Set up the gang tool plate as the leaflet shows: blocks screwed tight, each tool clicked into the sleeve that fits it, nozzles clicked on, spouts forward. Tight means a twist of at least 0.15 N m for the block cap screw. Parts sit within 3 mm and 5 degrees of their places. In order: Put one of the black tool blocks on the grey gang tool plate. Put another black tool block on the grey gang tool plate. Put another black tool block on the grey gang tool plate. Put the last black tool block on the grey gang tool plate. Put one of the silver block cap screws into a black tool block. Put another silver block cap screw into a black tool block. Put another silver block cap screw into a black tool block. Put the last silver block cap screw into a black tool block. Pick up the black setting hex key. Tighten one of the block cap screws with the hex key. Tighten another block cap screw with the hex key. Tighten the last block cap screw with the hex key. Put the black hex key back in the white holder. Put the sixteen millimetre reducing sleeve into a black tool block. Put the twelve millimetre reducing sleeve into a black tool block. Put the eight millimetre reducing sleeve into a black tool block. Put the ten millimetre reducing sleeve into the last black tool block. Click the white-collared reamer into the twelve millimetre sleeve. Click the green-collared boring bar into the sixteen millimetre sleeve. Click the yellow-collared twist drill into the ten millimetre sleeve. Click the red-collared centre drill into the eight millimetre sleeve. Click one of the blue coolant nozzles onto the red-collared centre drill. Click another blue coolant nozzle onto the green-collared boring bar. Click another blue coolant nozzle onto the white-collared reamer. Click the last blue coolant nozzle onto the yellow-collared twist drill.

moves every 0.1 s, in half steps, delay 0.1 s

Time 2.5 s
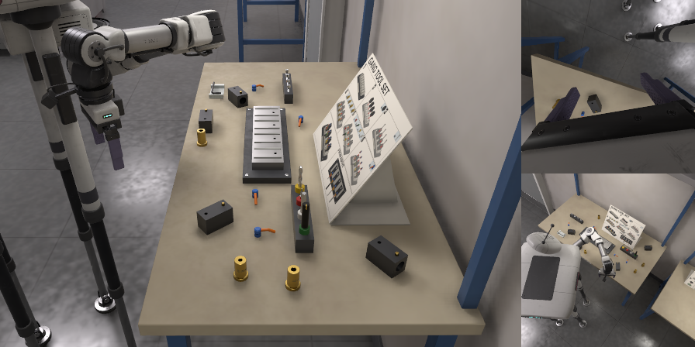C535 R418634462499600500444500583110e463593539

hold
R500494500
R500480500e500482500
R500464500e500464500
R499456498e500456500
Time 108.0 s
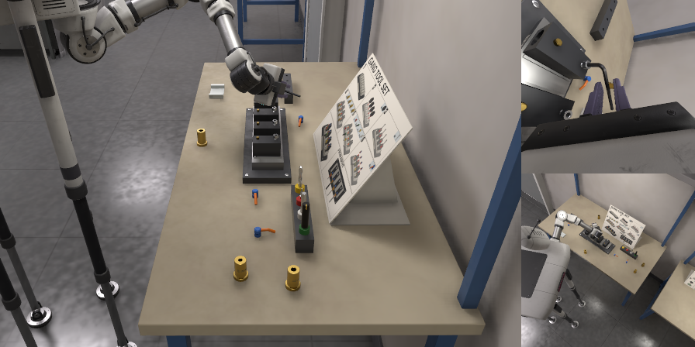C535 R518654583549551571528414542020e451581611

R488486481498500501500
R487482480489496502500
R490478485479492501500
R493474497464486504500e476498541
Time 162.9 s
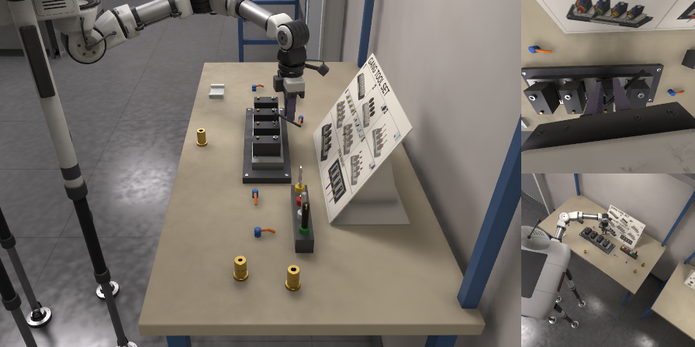C535 R516656540500600500523500403019e456589607

R409500484499486498500
R409500532498486501500
R441500575498486501500
R483500596501486502500
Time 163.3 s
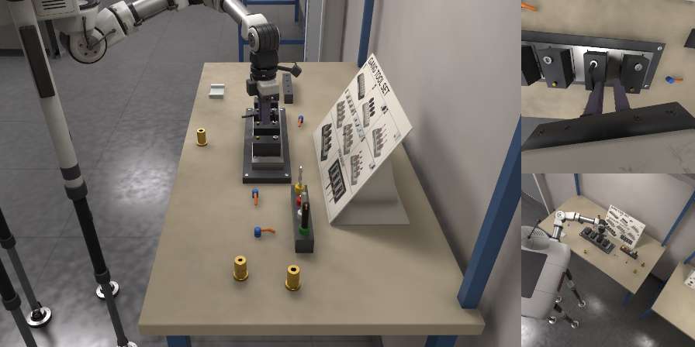C535 R499656545501600500534499406019e448584619

R536500586501486502500
R577502558499486503500
R594502509500486500500
R589502460500486500500
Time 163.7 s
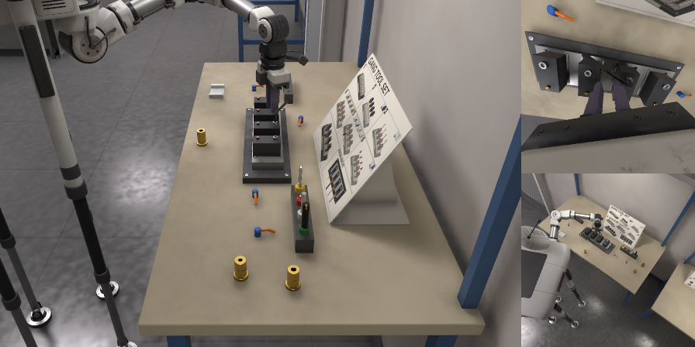C535 R512656556500600499544499410019e449586620

R551500420502486499500
R507500403502486499500
R456500416501486497500
R419500447499486498500
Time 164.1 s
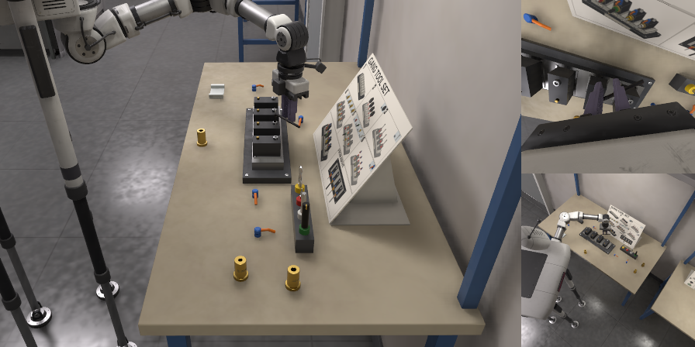C535 R514657539500600500553500415019e456587606

R407500500499486498500
R416500546500486500500e456482573
R454500581498486501500e452490578
R500500597499486503500e458498565
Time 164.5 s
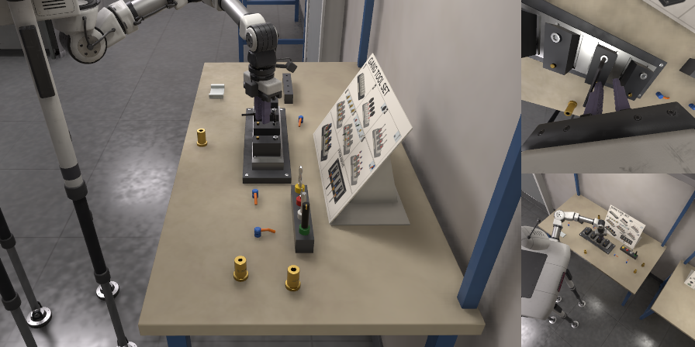C535 R498657546501600500562499422019e447582619

R550500579501486502500
R586502545501486502500
R593502493500486500500
R580502447500486500500
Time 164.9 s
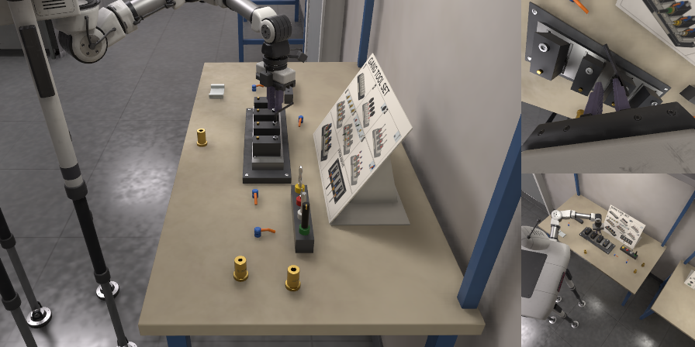C535 R514657556500600499570500429019e449586618

R538500414502486499500
R495500403502486499500
R463500424501488497500
R447498453499490498500
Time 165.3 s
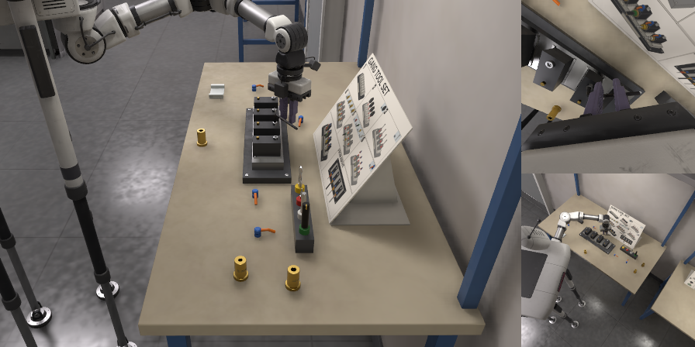C535 R515657538500600500577500436019e456586605

R451498479
R465498494500496500500
R485486498
R500474500
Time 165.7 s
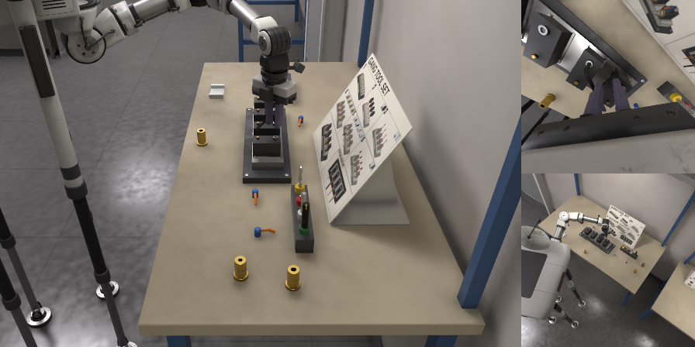C535 R507656535501600500579500439019e454583607

R500472512
R494478525
R489492535
R488502536e486510535
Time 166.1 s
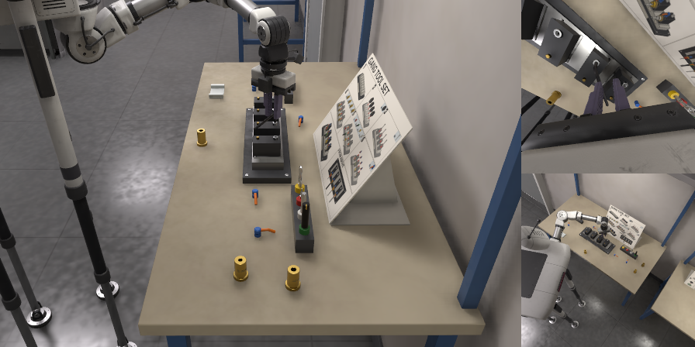C535 R506651540500600500579500439019e451581611

R492504521e495516522
hold
R500500500
hold
